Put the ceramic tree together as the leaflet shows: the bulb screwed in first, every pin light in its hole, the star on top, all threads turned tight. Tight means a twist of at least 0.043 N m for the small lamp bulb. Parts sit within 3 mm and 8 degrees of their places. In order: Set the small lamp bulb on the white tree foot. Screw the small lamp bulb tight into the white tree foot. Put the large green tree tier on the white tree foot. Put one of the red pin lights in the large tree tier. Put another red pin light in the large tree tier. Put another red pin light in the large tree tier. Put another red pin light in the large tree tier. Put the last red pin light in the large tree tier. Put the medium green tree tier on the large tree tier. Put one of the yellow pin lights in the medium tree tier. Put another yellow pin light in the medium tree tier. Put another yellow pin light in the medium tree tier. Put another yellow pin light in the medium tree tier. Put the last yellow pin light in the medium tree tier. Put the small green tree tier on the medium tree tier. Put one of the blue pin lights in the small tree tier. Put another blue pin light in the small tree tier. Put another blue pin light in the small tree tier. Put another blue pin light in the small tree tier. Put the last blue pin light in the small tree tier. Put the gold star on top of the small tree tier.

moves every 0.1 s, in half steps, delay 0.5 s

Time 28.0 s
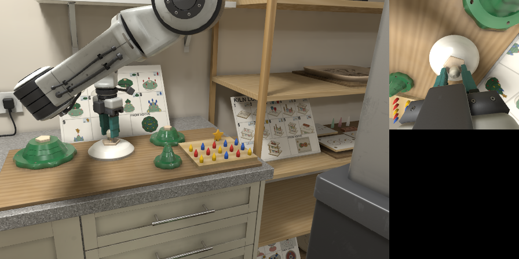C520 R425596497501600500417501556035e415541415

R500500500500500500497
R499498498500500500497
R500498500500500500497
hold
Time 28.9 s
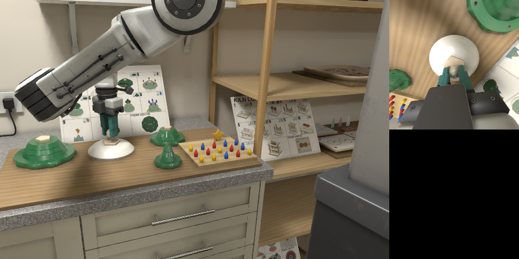C520 R425596497501600500415501553024e415542415

R499500498500612500500
R499500498500614500500e482468503
R499500498500614500500
R501500498500614500500
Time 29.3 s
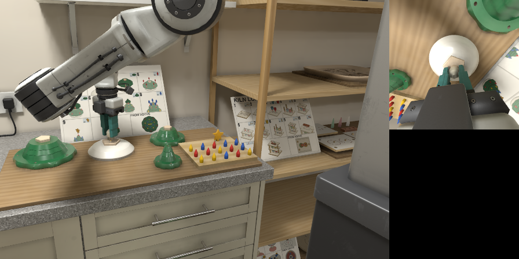C520 R425596497500600500417500555024e415542415

R501500498500612500500e487470506
R501500498498612501500
R501500498499614502500
R501500498500614500500e491474505
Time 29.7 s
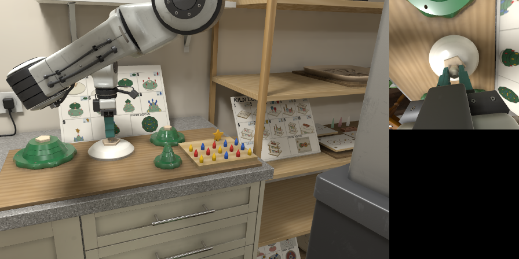C520 R425596497500600500482500598024e412536415

R501500498500612500500
R501500496498612501500
R499500496499614502500e492474509
R499500496498614501500
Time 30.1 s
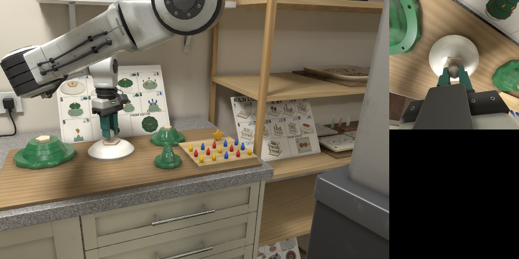C520 R425596498500600500560500580024e409530416

R499500496498614501500
R499500496498612501500e495478506
R499500496501612502500
R499500496501614502500e495478506
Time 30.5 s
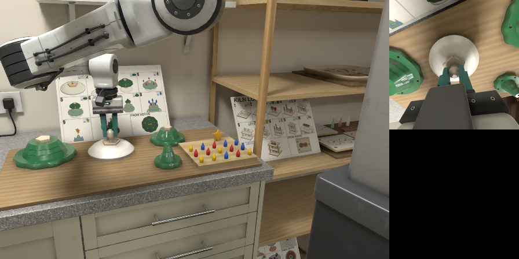C520 R425596498500600501598499521024e408525417

R499500496499614502500
R497500497499612502500
R497500497498612501500e497484505
R498500499498614501500
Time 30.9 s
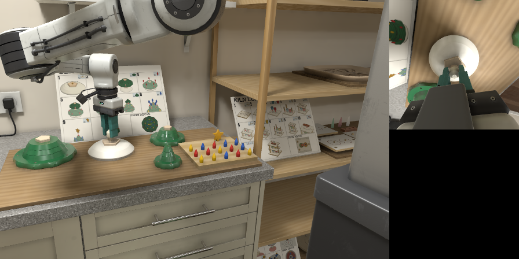C520 R425596498501600500575500434024e407521419

R498500499501614502500e497484505
R498500499501612502500
R498500499501612502500e498484507
R498500499500606500500
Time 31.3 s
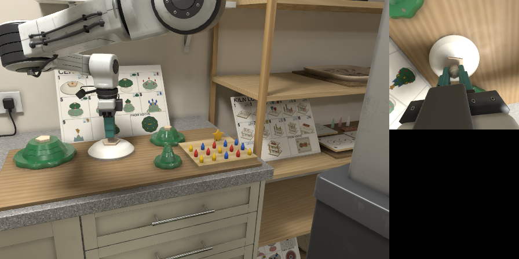C520 R425596497501600501503500400024e406517419

R498500499500568500500
R498500499499526502500
hold
hold
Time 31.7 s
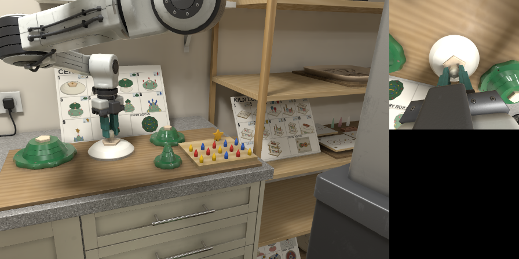C520 R425596497500600500436501423024e405514420

R499500498500500500511
hold
hold
hold
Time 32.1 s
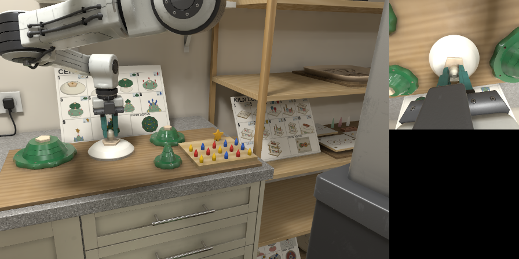C520 R425596497500600500407500464024e405513421

hold
R500500500
hold
hold
R500500500500474500500
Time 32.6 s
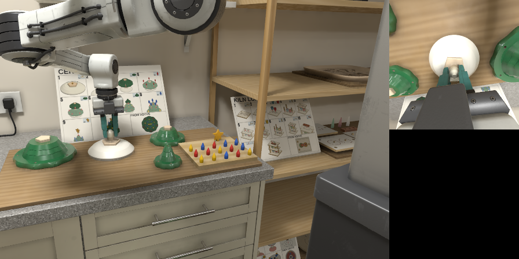C520 R425596497501600500407501464024e405513421

R500500500500432500500e500502500
R500498500500400500500
R502498499500390500500
R502500499500388500500e502514493
R500500500500388500500
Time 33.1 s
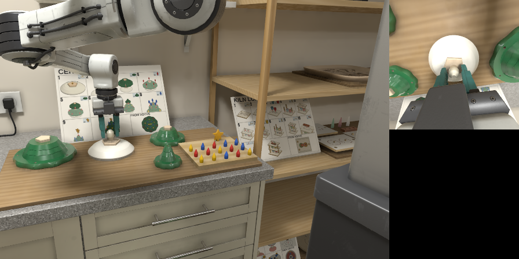C520 R425597497500600500407500464035e405513421

R498498501500388500500e501510498
R500500500500388500500
R500500500498388501500
R502500499500388500500e503514497
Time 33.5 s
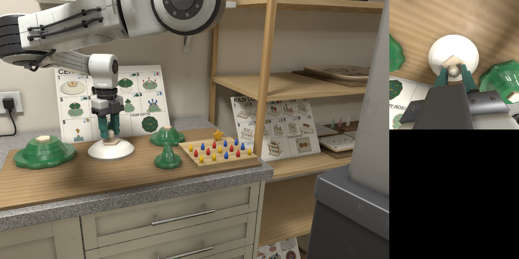C520 R425596497500600500445500416035e405514420

R502500499500388500500
R499498498500388500500
R500498500500388500500e505518496
R500500500500388500500
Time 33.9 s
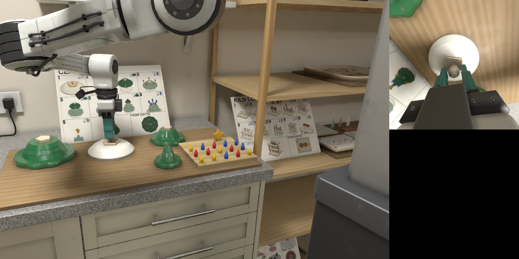C520 R425597497500600500523500403035e406517419

R500500500500388500500e506518498
R500500500500388500500
R500498500500388500500e507522496
R502500499499388498500
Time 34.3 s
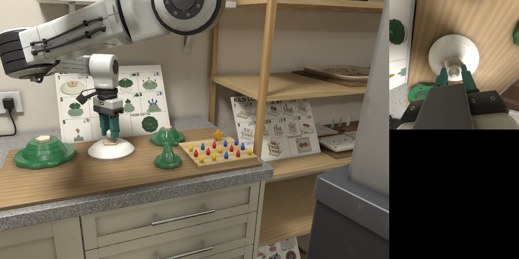C520 R425596497500600500587500450035e407521418

R500500500500388500500e507520496
R500500500500388500500
R500498500500388500500
R502500499500388500500e511526497
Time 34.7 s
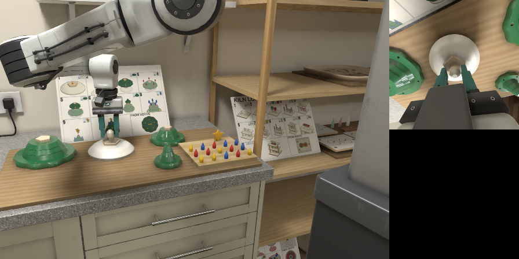C520 R425596497500600500596500529035e408525417

R500500500500390500500
R499500498500390500500e511526497
R500498500500388500500
R502498499500388500500e516528497
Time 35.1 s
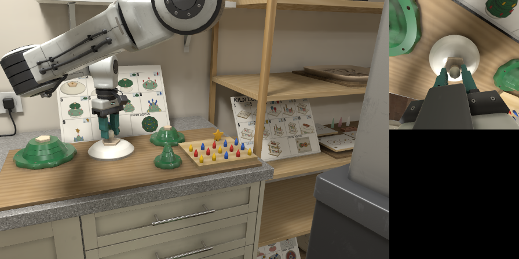C520 R425597497500600500545500590035e409530416

R502500499500408500497
R500500500500446500500
R500500500500476500500
hold
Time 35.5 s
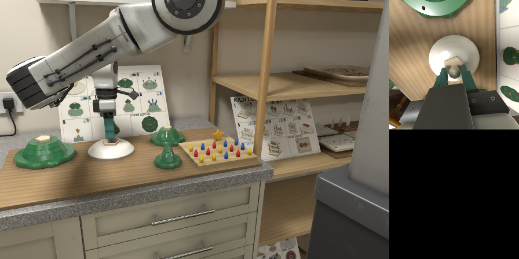C520 R425597497500600500466500594035e412536415

R500500500500500500497
hold
R500498500500500500497
hold
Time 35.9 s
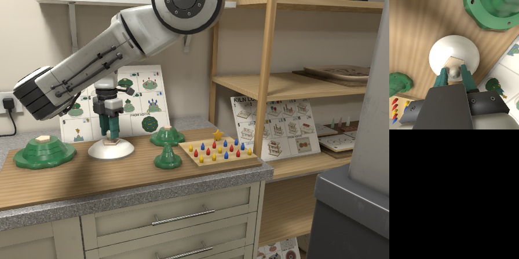C520 R425597497501600500417500555035e415541415

R500500500500500500497
hold
R500500500500500500497
hold
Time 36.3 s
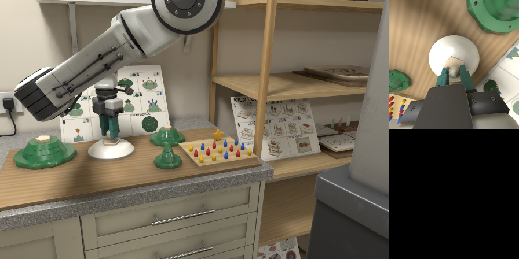C520 R425597497500600500415500553030e415541415

R500500500500500500497
R500500500501524502500
R500500500501568502500e486478502
R500500500500602500500
R500500500500612500500e482466503
R502500499500614500500
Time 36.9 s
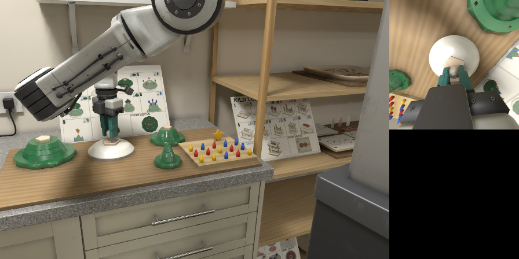C520 R425596497501600500415501553024e415541415

R502500499500614500500
R501500498500614500500e487470504
R501500498500612500500
R501500498498612501500
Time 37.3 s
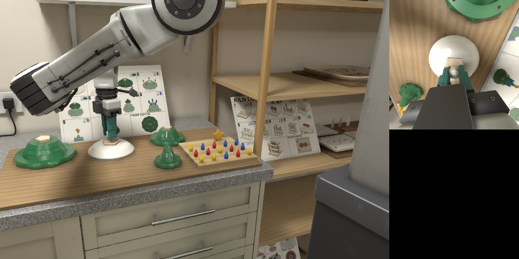C520 R425596497500600500444500583024e413538415

R501500498498614501500e490472507
R501500498498614501500
R501500496498612501500
R501502496498612501500e494476506
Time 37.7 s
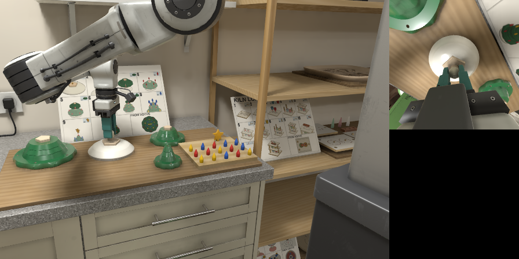C520 R425597497500600501523499597024e410532416

R501502496498614501500
R501502496498614501500
R499502496500614500500e494478506
R499502496500614500500
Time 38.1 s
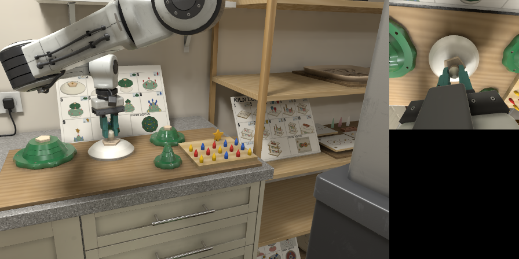C520 R425597498500600501587499549024e408526417

R499502496499612502500
R497502497499612502500e497484505
R497502497499614502500
R497502497501614502500e497484503
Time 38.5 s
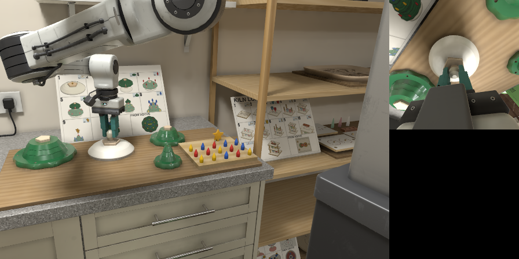C520 R425597498500600500598500480024e407522418

R497502497501612502500
R498502499501612502500e497484505
R498502499499614502500
R498502499499614502500
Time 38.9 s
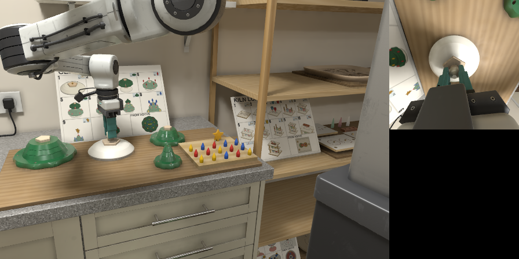C520 R426597497501600500543500410024e406518419

R498502499500612500500e498484509
R498502499500588500500
R498502499501546502500
hold
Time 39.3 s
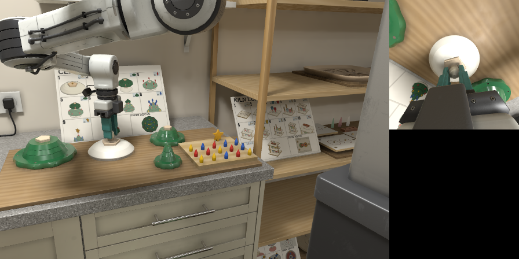C520 R426597497501600501463501407024e405515420

hold
R498502501498498501511
hold
hold
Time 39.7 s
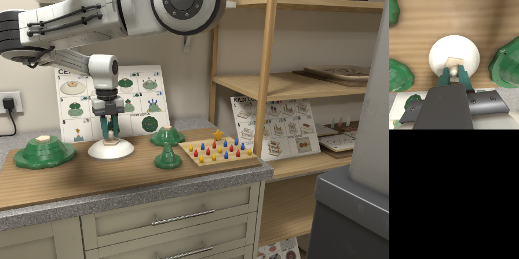C520 R425597497501600500409501458024e405512421

hold
hold
hold
R500498500500492500500
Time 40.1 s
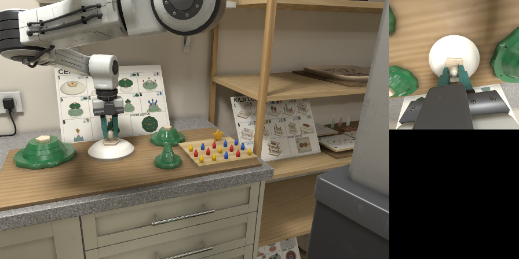C520 R425597497500600500407501464024e405512421

R500498500500454500500
R500498500500414500500
R501500498500394500500e501510496
R502500499500390500500
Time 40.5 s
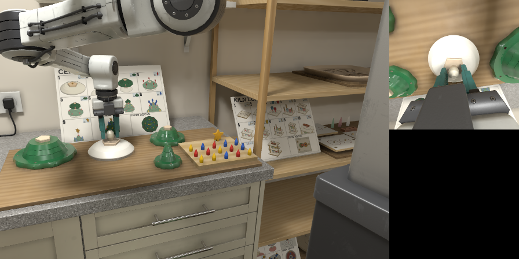C520 R425597497500600500407500464035e405512422

R500498500500388500500
R500498500500388500500e502514493
R500498500500388500500
R502500499498388501500e503514497
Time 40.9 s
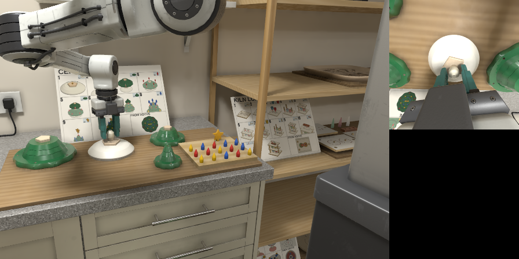C520 R425597497500600500423500436035e405513421

R500500500498388501500
R500500500500388500500e503514495
R500500500500388500500
R500498500500388500500e503514497
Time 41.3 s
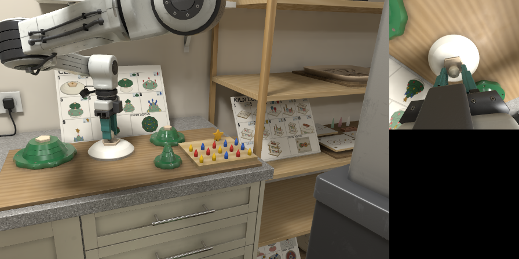C520 R425597497501600500493500400035e406516420

R500498500500388500500
R501500498500388500500
R500500500498388501500e505518496
R500500500500388500500
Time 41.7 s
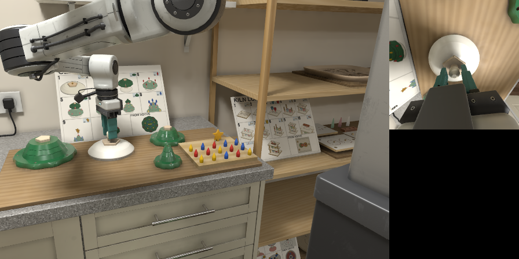C520 R425597497501600500567500426035e406520419

R500498500500388500500
R502500499500388500500e507520496
R500500500500388500500
R500498500500394500497
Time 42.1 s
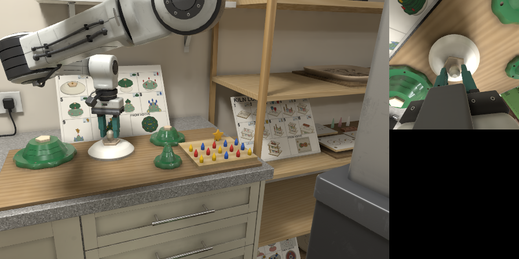C520 R425597497500600500600500499035e407524417

R501500498500428500500
R500500500500464500500e502504499
R500500500500486500500
R500498500500496500497
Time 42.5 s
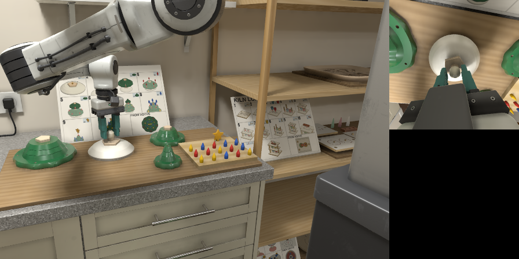C520 R425597497500600500570500572035e409528417

hold
R500498500500502500497
hold
R500500500500500500497
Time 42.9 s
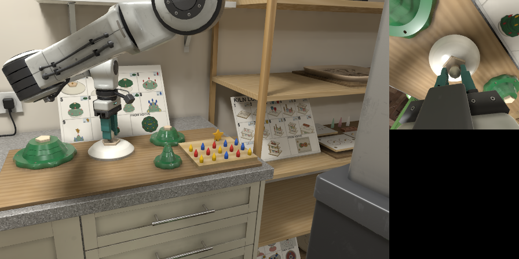C520 R425597497500600500523500597032e410532416

hold
R499500498500500500497
hold
hold
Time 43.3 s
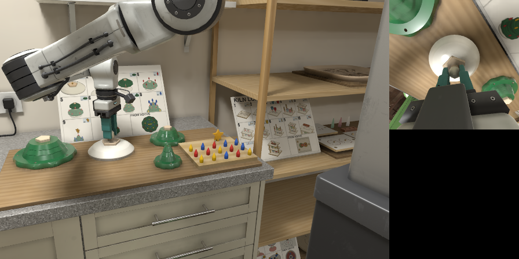C520 R425597497500600500521500598026e410531416

R499500498498542501497
R499500498498586501500
R499500498500604500500e490472507
R499500498500606500500
R499500498500608500500
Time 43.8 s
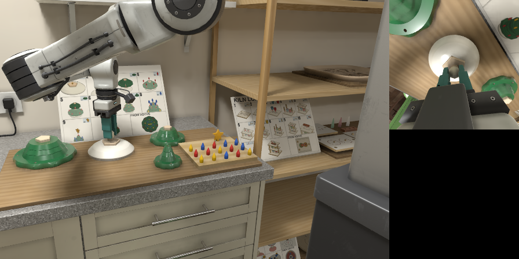C520 R425597497500600501521499598024e410531416

R499500498501608502500e494478506
R499500498501608502500
R499500498498608501500
R499500498498606501500e494476508
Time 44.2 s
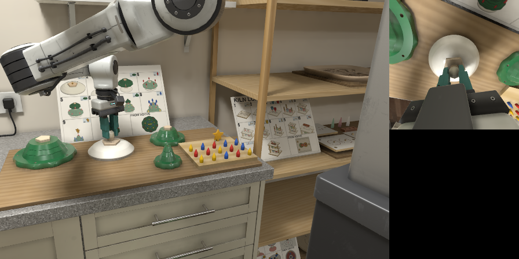C520 R425597497501600500571499571024e409528417

R499500498501606502500
R499500498501608502500
R499500498499608502500e495480506
R499500498499606502500
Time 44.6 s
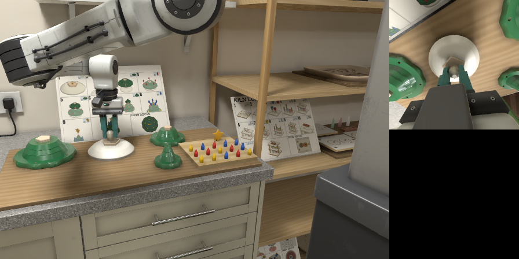C520 R425597497501600501600499501024e407524417

R499500498500606500500
R499500498500608500500e497484503
R499500498500608500500
R499500498501608502500e497482505
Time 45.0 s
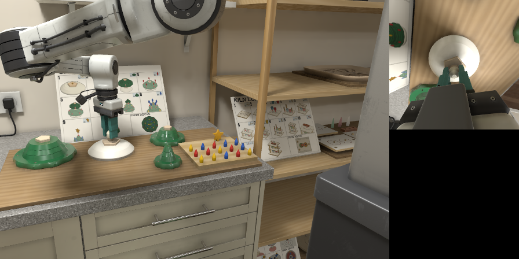C520 R425597497501600500572500431024e406520419

R499500498500608500500
R501500498500608500500
R501500498500600500500e497486505
R501500498500564500500
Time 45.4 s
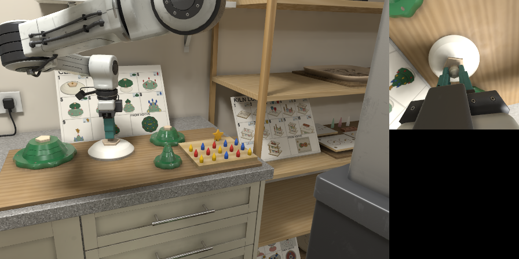C520 R425597497500600500504500400024e406517420

R501500498498526501500
hold
R499500498
hold
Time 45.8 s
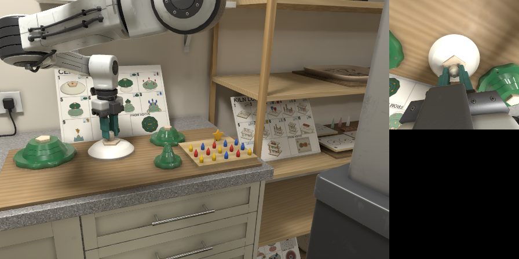C520 R425597497500600501434501425025e405514421

R499500498500506500494
R499500498500516500500
R499500498498524501500
R499500498498526501500
R499500498500526500500
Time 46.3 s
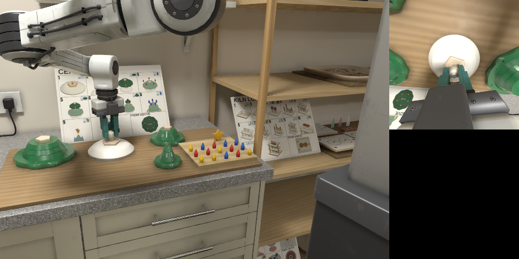C520 R425597497500600500421500439024e405513421

R499500498500526500500
R499500498500522500512
hold
hold
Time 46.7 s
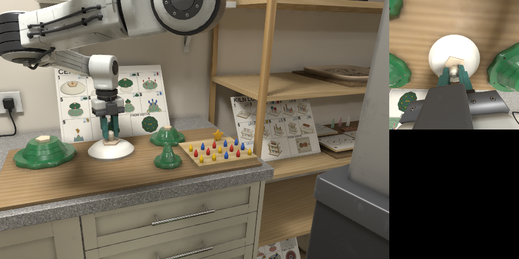C520 R425597497501600500415501447024e405513421

hold
R500498500
hold
hold
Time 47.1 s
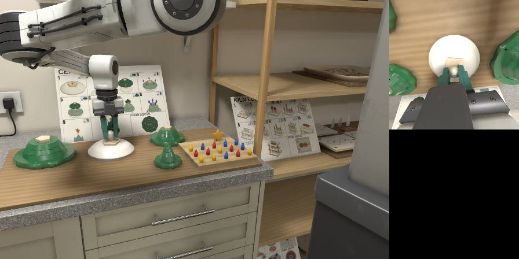C520 R425597497501600500408501461024e405513421

hold
hold
R500474500
R498450499501498502500e493466496
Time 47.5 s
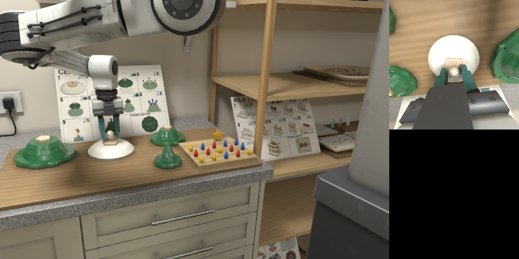C520 R425597497501600500407501463036e405513421

R489444497501486502500e491462490
R475452495500472500523e492472486
R462462491499464498500e492482480
R450470486499460498500e491482478
R445478485500460500500e492488473
